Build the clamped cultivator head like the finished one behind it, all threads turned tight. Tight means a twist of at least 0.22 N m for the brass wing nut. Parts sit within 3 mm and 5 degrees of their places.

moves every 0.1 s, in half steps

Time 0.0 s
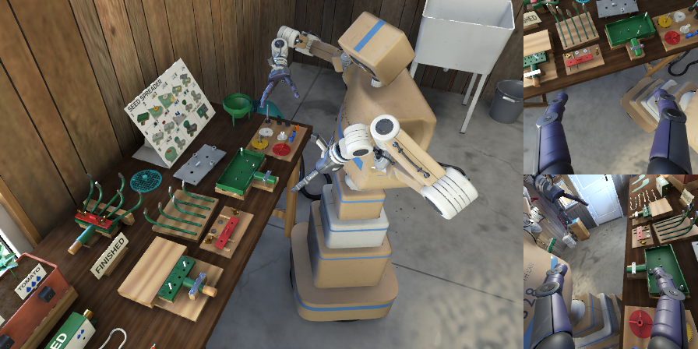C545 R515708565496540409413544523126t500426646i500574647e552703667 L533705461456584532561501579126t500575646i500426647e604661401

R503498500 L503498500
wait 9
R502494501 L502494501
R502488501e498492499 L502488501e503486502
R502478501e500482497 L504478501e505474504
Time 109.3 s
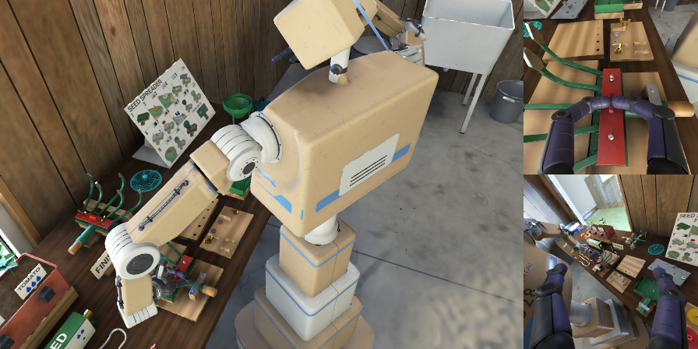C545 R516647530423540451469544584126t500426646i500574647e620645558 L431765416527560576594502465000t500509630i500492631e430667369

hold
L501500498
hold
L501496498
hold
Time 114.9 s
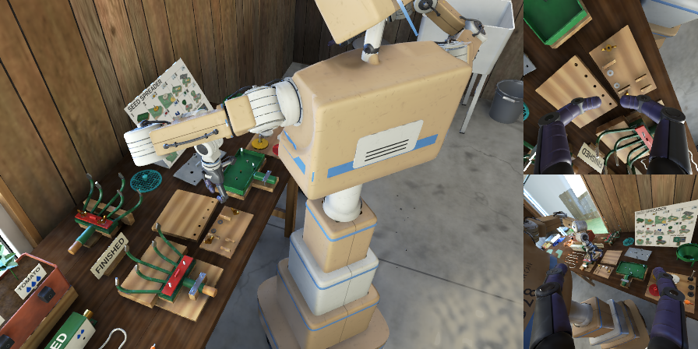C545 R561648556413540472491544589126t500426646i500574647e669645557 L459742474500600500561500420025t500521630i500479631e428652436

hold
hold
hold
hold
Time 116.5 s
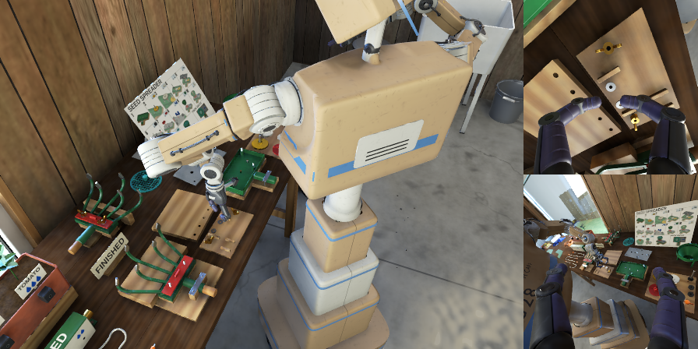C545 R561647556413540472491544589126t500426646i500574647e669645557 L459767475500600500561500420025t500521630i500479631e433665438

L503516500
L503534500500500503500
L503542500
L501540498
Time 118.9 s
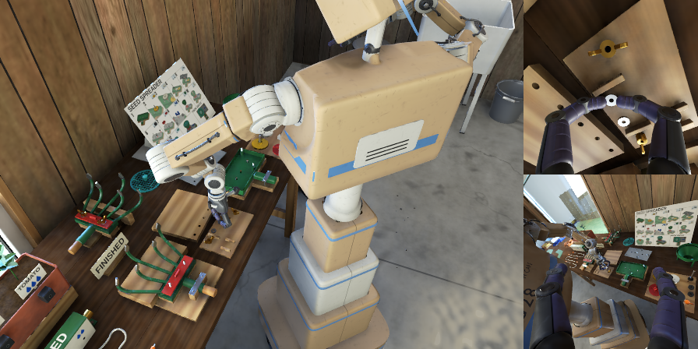C545 R561648556413540472491544589126t500426646i500574647e669645557 L459778475499600500561501421012t500515629i500487630e436671440

hold
L501498498
hold
L501500498
hold
hold
hold
L501498498
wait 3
L501494498
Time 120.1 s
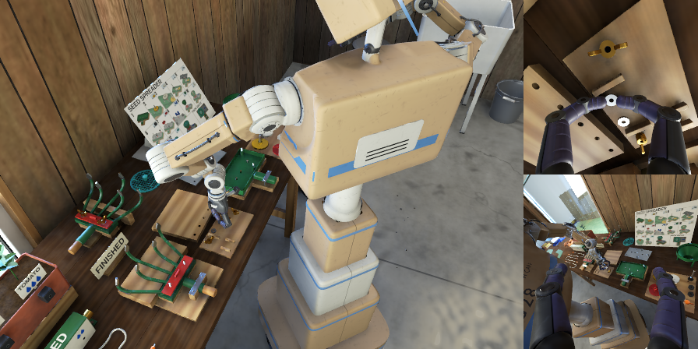C545 R561647556413540472491544589126t500426646i500574647e669645557 L459778475499600500561501421012t500515629i500487630e436671440

L501490498
L500486500
L500482500
L501474498
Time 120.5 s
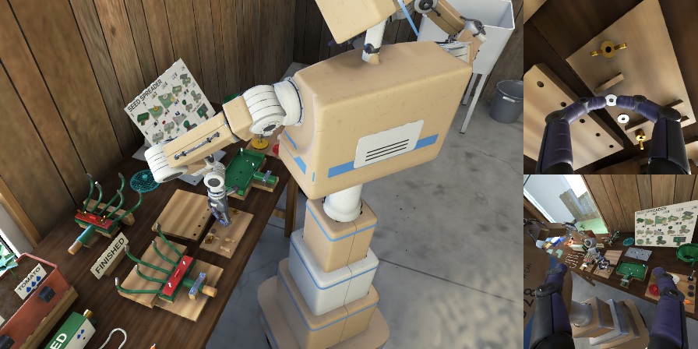C545 R561647556413540472491544589126t500426646i500574647e669645557 L459776475499600500561501421012t500515629i500487630e435670440

L501472496
L500482497
hold
hold
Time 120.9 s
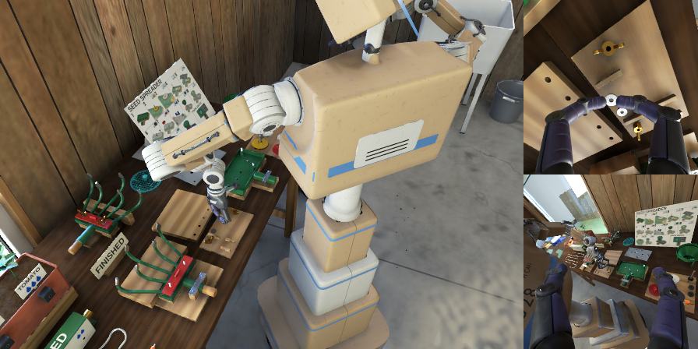C545 R561648556413540472491544589126t500426646i500574647e669645557 L459773475499600500561501420012t500515629i500487630e434668439

hold
L501468498
L501438498
L501414498
L501400496
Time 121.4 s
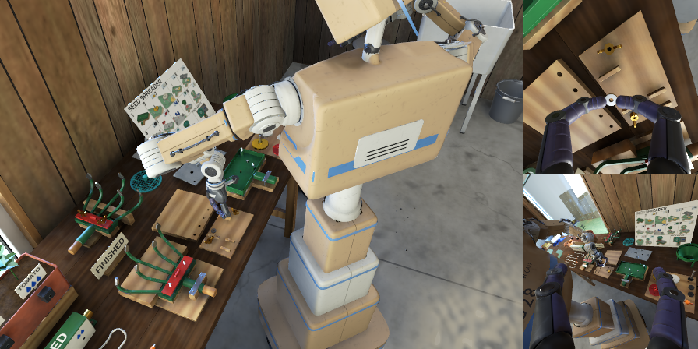C545 R561647556413540472491544589126t500426646i500574647e669645557 L459762475499600501561501420012t500515629i500487630e432663438

L493394485
L486400468498498499500
L472428437
L460462412
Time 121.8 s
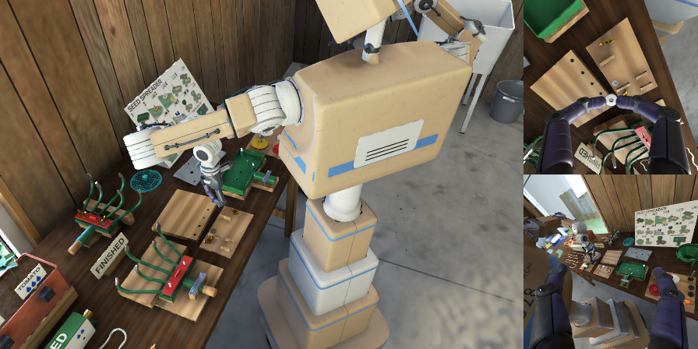C545 R561648556413540471491544589126t500426646i500574647e669645557 L456743469499600501561501421012t500515629i500487630e428649430

L455486395
L453494394
L452496393
L451496395
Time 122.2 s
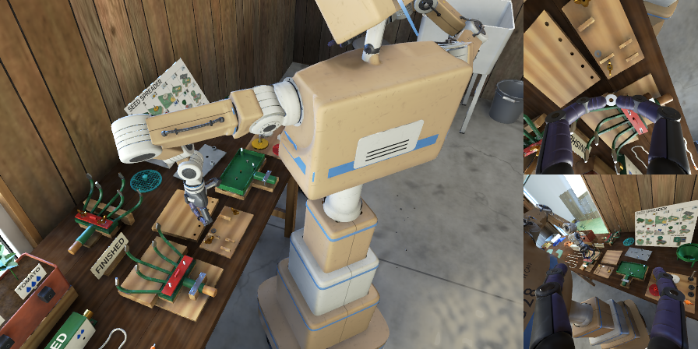C545 R561647555413540472491544589126t500426646i500574647e669645557 L447742448500600500561500421012t500515629i500487630e431629416

L452496396e524434463
L452496396
L454496397
L454498397
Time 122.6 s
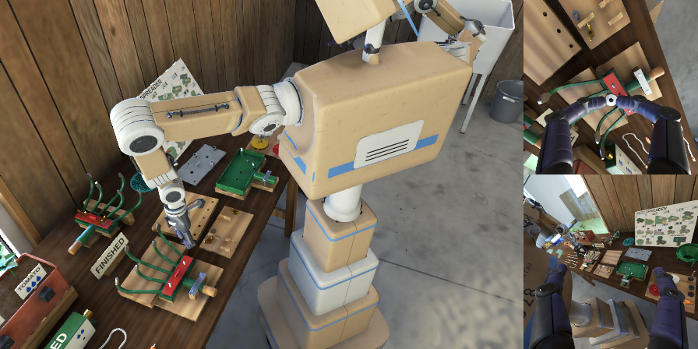C545 R561647556413540472491544589126t500426646i500574647e668645557 L436742426500600500561500421012t500515629i500487630e435618410

L454504400
L459512403
L472536430
L483558458
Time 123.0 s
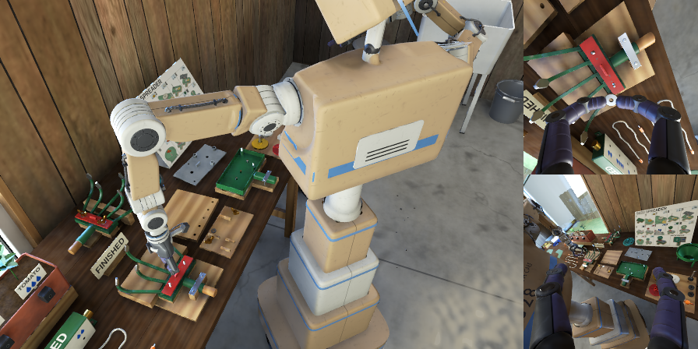C545 R561647556413540472491544589126t500426646i500574647e668645557 L428746407500600500561500421012t500515629i500487630e435619409

L495562484
L501550496
L504526498
hold
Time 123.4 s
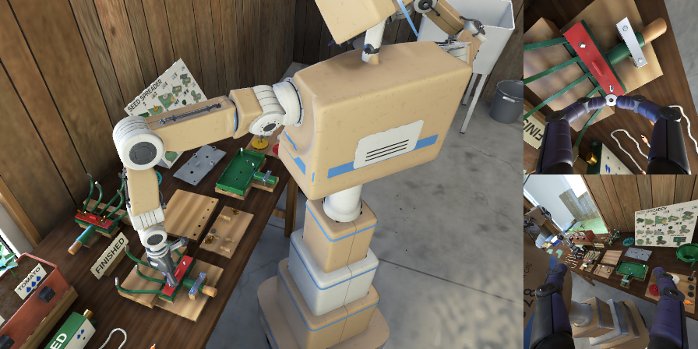C545 R561647556413540472491544589126t500426646i500574647e668645557 L427756406500600500561500421012t500515629i500487630e432630412

hold
hold
Lt500496499i500506497
hold
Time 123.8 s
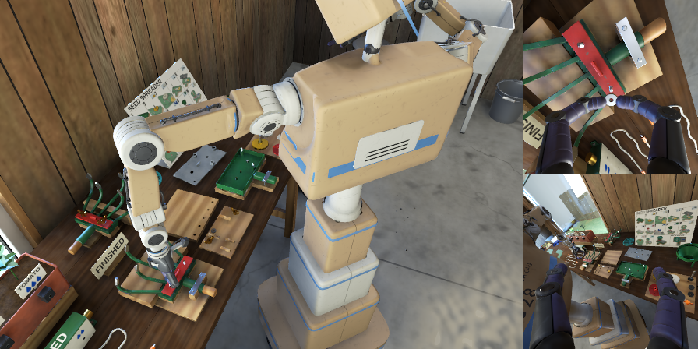C545 R561647556413540472491544589126t500426646i500574647e668645557 L427756405500600500561500421012t500515630i500487630e432630412

L503504500
L503512500
L503520500
L504520501
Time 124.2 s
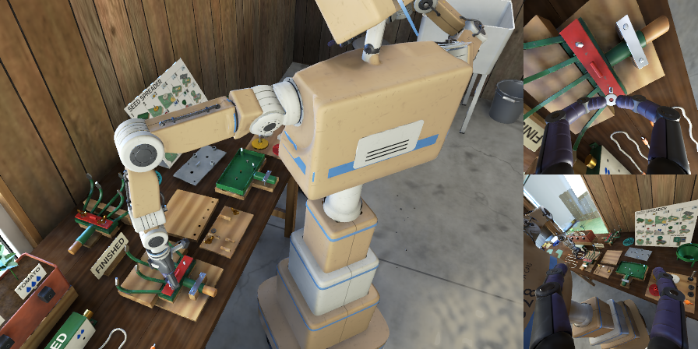C545 R561647556413540472491544589126t500426646i500574647e668645557 L427759405500600500561500421012t500515630i500487630e432633413

L502516501
L503512500
L503506500
hold
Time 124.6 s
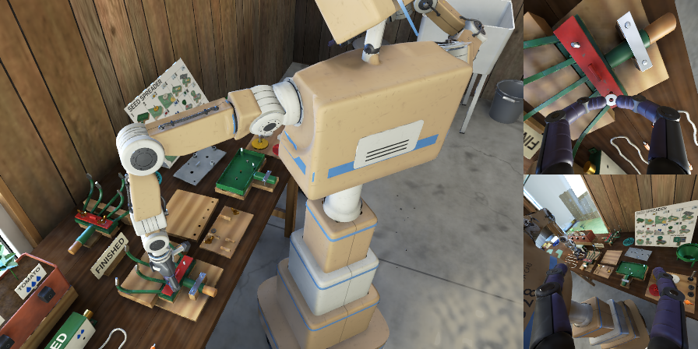C545 R561647556413540472491544589126t500426646i500574647e668645557 L427762406500600500561500421012t500515630i500487630e432636414

L501498498500500500500
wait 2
L503498500
L503500500
L503502500
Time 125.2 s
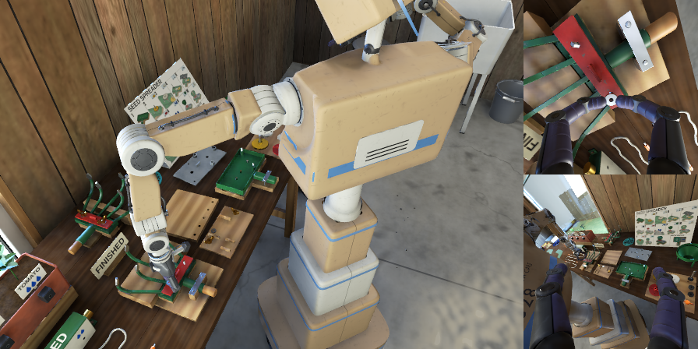C545 R561647556413540472491544589126t500426646i500574647e668645557 L427763406500600500561500421012t500515630i500487630e432637414

L503502500
L503504500
L503508500
L503510500
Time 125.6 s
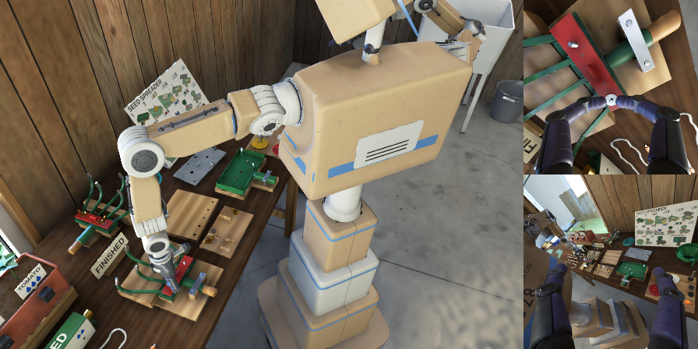C545 R561647556413540472491544589126t500426646i500574647e668645557 L427765406500600500561500421012t500515630i500487630e431638414

L503510500
L503508500
L503506500
hold
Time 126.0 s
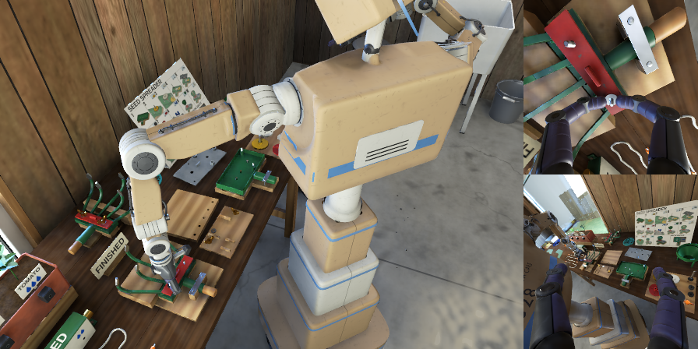C545 R561647556413540472491544589126t500426646i500574647e668645557 L427767406500600500561500421012t500515630i500487630e431641415

L503502500
hold
L503502500
hold
L501498498
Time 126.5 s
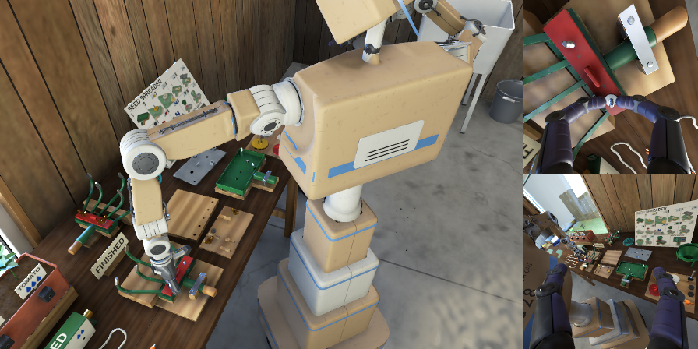C545 R561648556413540472491544589126t500426646i500574647e668645557 L427767406500600500561500421012t500515630i500487630e431641415

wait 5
Lt500497498i500505498
Lt500499499i500502499
Lt500501500i500499500
L503498500t500503500i500497500
Lt500505500i500495500
Lt500504500
Li500497500
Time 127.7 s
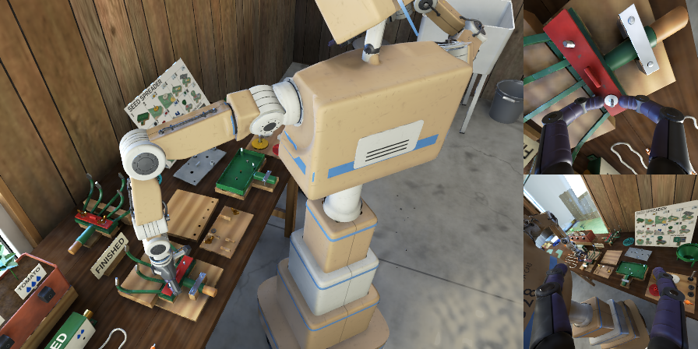C545 R561647556413540472491544589126t500426646i500574647e668645557 L427767406500600500561500421020t500519630i500483630e431641415

hold
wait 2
L501468498t500501500i500498500
L502438497
L504414498
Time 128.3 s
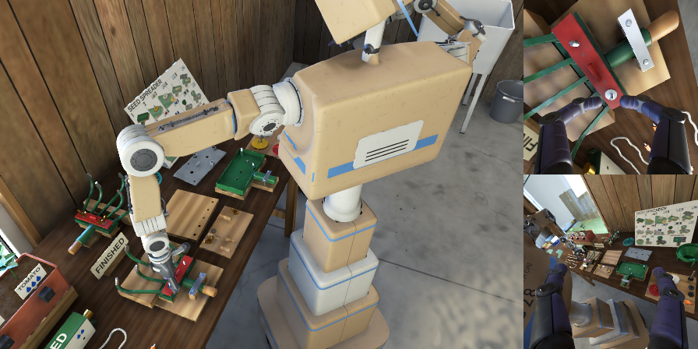C545 R561647556413540472491544589126t500426646i500574647e668645557 L427761405500600500561500421023t500520630i500480630e432635413

L506404505501504498500
L514408525501524498500
L523428546501544498500
L529456566500560500500
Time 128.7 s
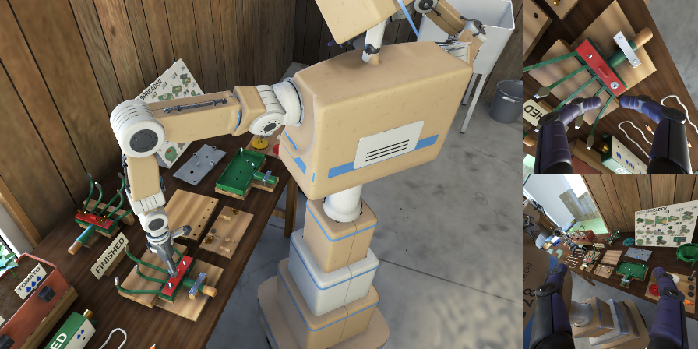C545 R561647556413540472491544589126t500426646i500574647e668645557 L429744410500600500548500412024t500521630i500480630e435617410

L534482572500566500500
L537496574501570498500
L536498573501568498500
L536500573500568500500
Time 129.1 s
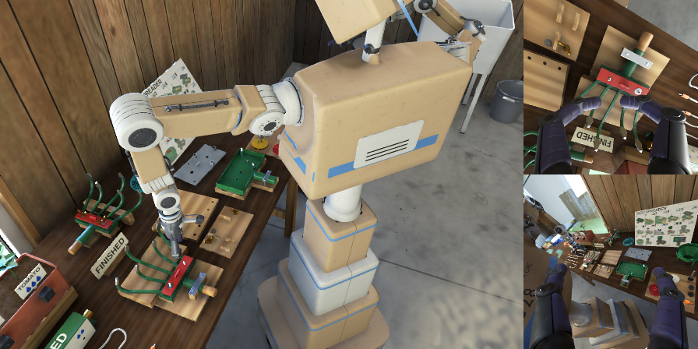C545 R561648556413540472491544589126t500426646i500574647e668645557 L436742426500600500502500400024t500521630i500480630e435617411

L536498576500570500500
L536498576500568500500
L536498573500568500500
L537498574500570500500
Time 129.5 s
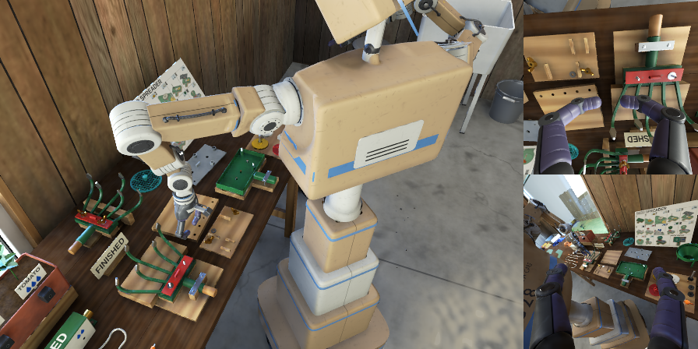C545 R561647556413540472491544589126t500426646i500574647e668645557 L443742441500600500454500411024t500521630i500480630e432624414

L537498574500568500500
L537504574500568500500
L536514573500566500500
L531544562500556500500
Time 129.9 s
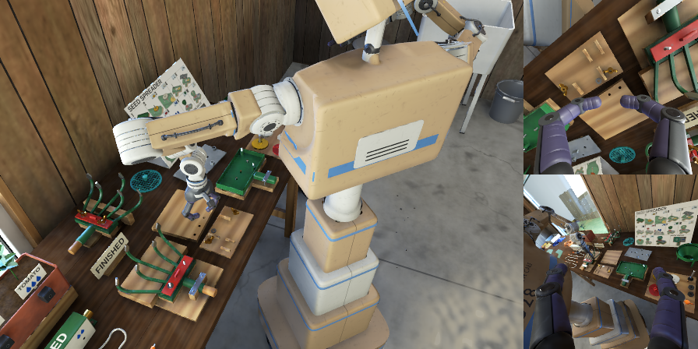C545 R561647556413540472491544589126t500426646i500574647e668645557 L450743457500600500417500444024t500521630i500480630e429638420

L525572548500542500500
L516584526500524500500
L509582509
L504568501
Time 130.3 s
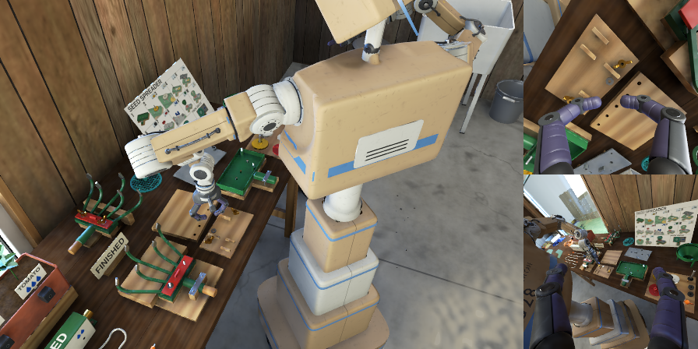C545 R561647556413540472491544589126t500426646i500574647e669644557 L453759464501600500407500462024t500521630i500480630e430655427

L504550498
L503526500
hold
hold
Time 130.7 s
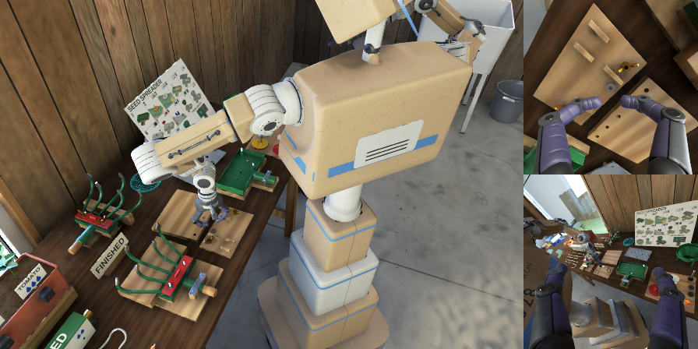C545 R561648556413540472491544589126t500426646i500574647e669645557 L454766464500600500408500462024t500521630i500480630e432660428

hold
hold
hold
L500496497
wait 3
L502508501500490500500e500506510
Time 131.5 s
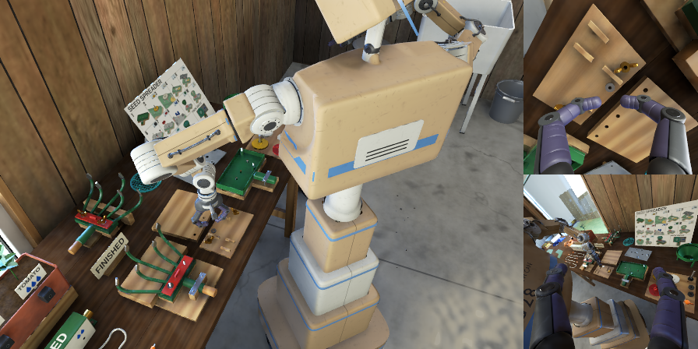C545 R561648556413540472491544589126t500426646i500574647e669645557 L454766464500600500408500462024t500521630i500480630e432659428

L502518501500480500500
L503526502500472500500
L503530500499468502500
L503532502502474501500
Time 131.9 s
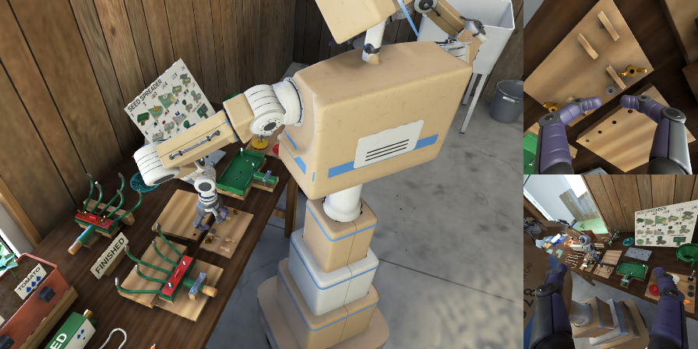C545 R561647556413540472491544589126t500426646i500574647e668645557 L454772465500600500416500445024t500521630i500480630e433663430

L502534501502484501500
L501530498
L501522498500498500500
L504514498
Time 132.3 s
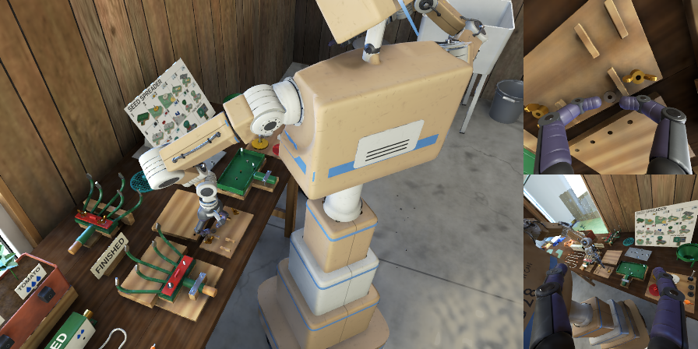C545 R561647556413540472491544590126t500426646i500574647e668644557 L453777465499600500421499439023t500519626i500480630e435667431

Lt500502504
Lt500503506
hold
Lt500499506i500505500
L506506499t500498504
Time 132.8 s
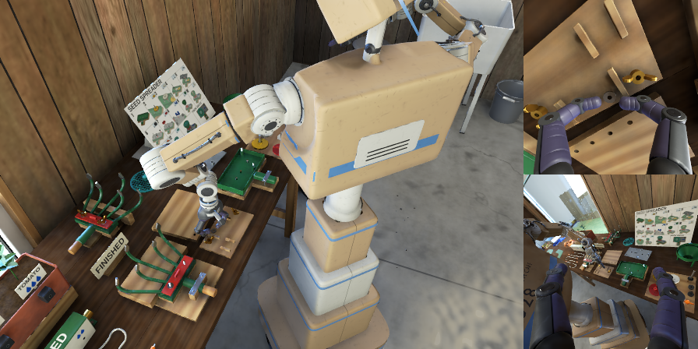C545 R562648556413540472491544589126t500426646i500574647e668645557 L453777465499600499421498439022t500519626i500480630e435667431

L506502499
L507500500i500505500
Lt500498502i500505500
L506500499t500498502i500505500
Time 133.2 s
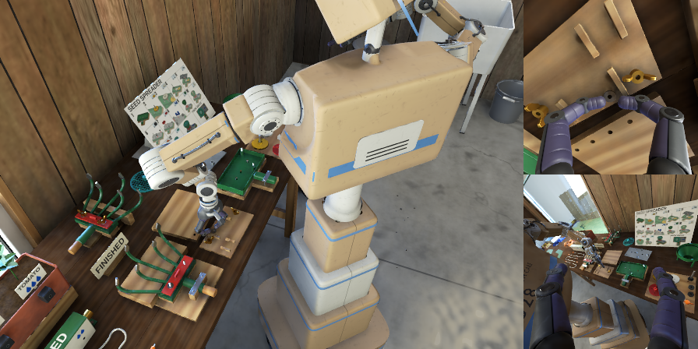C545 R561648556413540472491544589126t500426646i500574647e668645557 L454777465499600499421499439015t500518628i500486630e435667431

L506500499t500497502i500505500
Lt500497502i500505500
L503498500t500497501i500505500
Lt500496501i500505500
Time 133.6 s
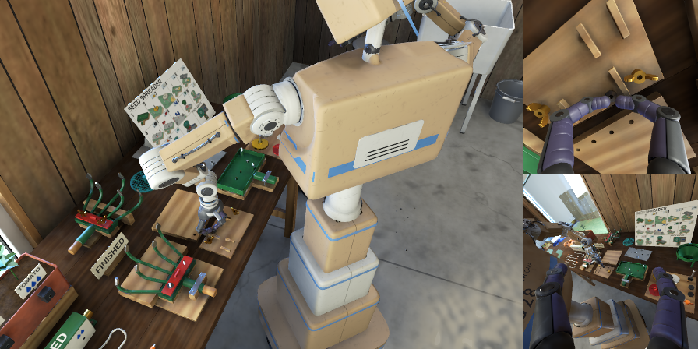C545 R561647556413540472491544589126t500426646i500574647e668645557 L454777465500600500421500439005t500514629i500492631e435667431

Lt500496501i500504500
L502498497t500496500
Lt500496500
Lt500496500
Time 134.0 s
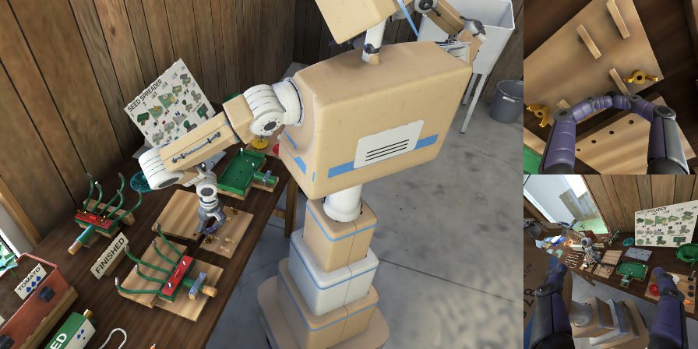C545 R561647556413540472491544589126t500426646i500574647e669645557 L454777465500600500420500439000t500510630i500495631e435667430

Lt500495500
L501500498t500499499i500502499
Lt500499498i500505497
L501500498t500499498i500505497
hold
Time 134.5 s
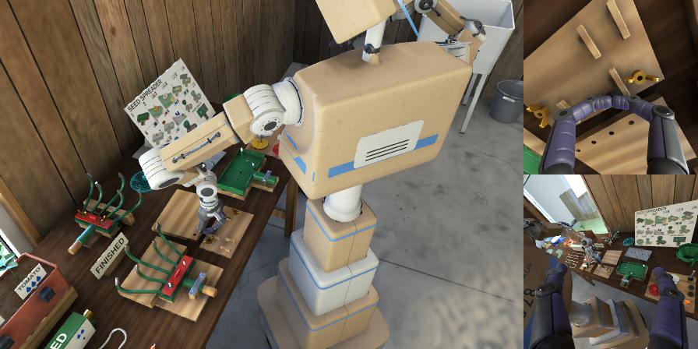C545 R561647556413540472491544589126t500426646i500574647e669645557 L454777465500600500420500439000t500508629i500495630e435667430

Li500504498
hold
Lt500499499i500503498
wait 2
L501476498t500501500i500501499
L501456498t500506500i500494500
L500452500t500511501i500486500
L500460500t500512501i500484500
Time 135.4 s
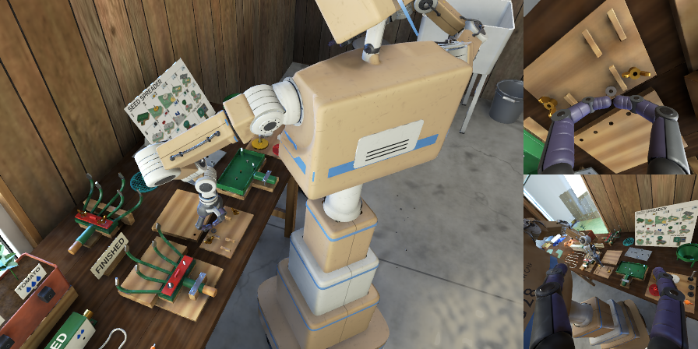C545 R561647556413540472491544589126t500426646i500574647e669645557 L454771465500600500420500439007t500514630i500491630e433663429

L500474500
L501490498t500503500
Li500498501
hold
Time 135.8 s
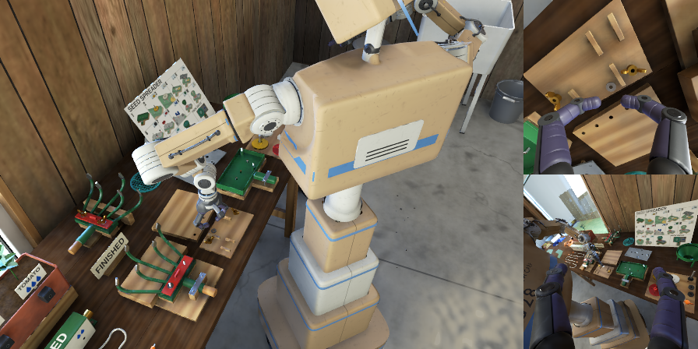C545 R561648556413540472491544589126t500426646i500574647e669645557 L454768465500600500420500439026t500521630i500479631e432661429

hold
Li500501500
L501508498
L502524497
L502536497
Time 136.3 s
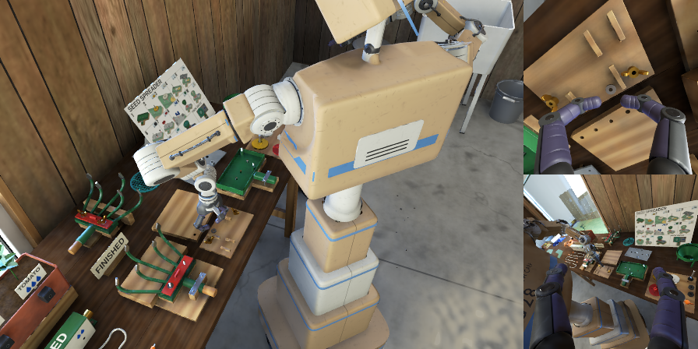C545 R561647556413540472491544589126t500426646i500574647e669645557 L454771465500600500420500439025t500521630i500480631e433662429

L503540500
L503536500
L501526498
L504516498500498500500
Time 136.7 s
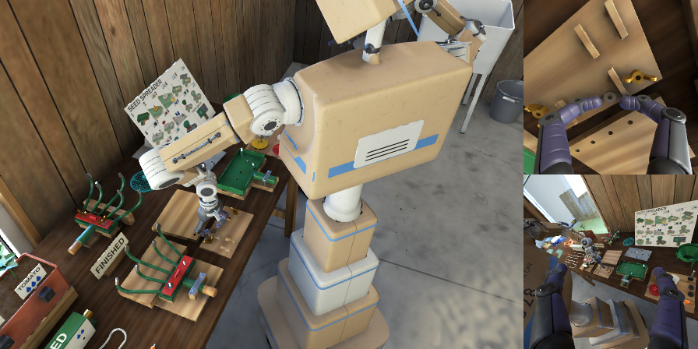C545 R561647556413540472491544590126t500426646i500574647e668644557 L454777465499600499421499439023t500520626i500480631e435667430

hold
L506510499
Lt500502506
hold
L506508499t500499505i500506500
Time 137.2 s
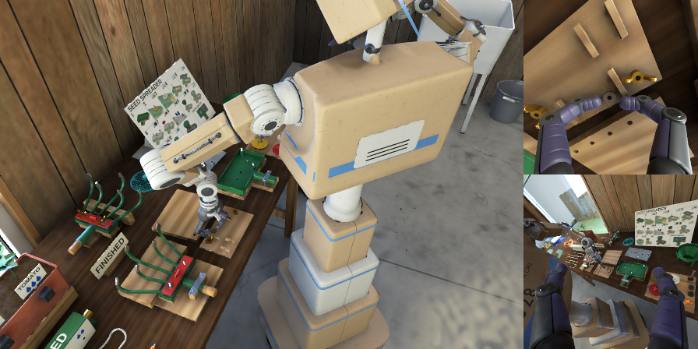C545 R562648556413540472491544589126t500426646i500574647e668645557 L454777465499600499421498439023t500520626i500480631e435667431

L506504499t500498504
L506500499
Lt500498503i500506500
L507500500t500498502i500506499
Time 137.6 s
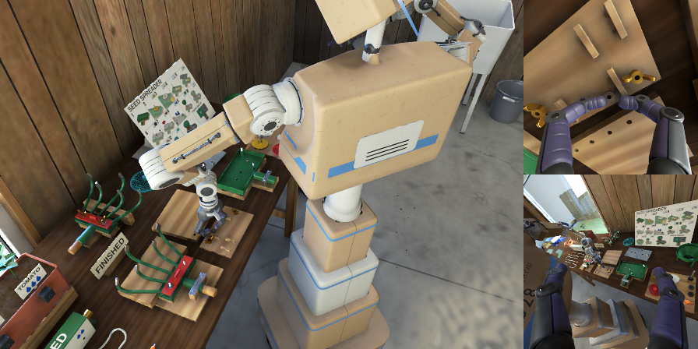C545 R561648556413540472491544589126t500426646i500574647e668645557 L453777465499600499421499439015t500518628i500487631e435667430

Lt500503502i500506500
L506500499i500505500
L504498498i500505500
Lt500500501i500501499
